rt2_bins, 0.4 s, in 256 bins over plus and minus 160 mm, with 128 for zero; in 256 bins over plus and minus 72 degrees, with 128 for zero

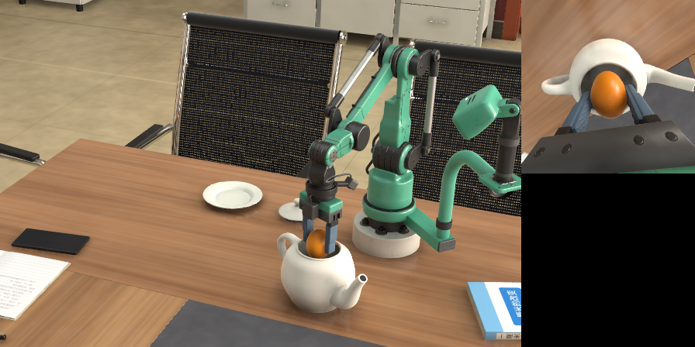R 238 141 131, 0 0 -100, -32 95 0, 45. Camera 896 1375 951, -36 -82 -44, -92 40 1

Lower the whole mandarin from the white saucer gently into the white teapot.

0 128 128 104 128 128 128 108
